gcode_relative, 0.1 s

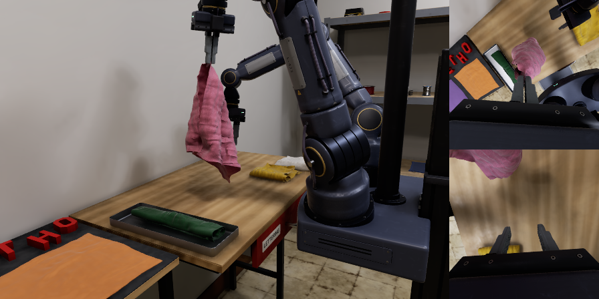R 514 -86 962, 0 18 -98, 100 -2 0, 50. L 438 114 1246, 14 0 -99, -62 -78 -9, 2. Base. Camera -111 920 1219, 52 -82 -24, -85 -53 -3

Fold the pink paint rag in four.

T2 G91 G1 X0.0 Y0.0 Z0.0 A0.0 B0.0 C0.0 S3.2
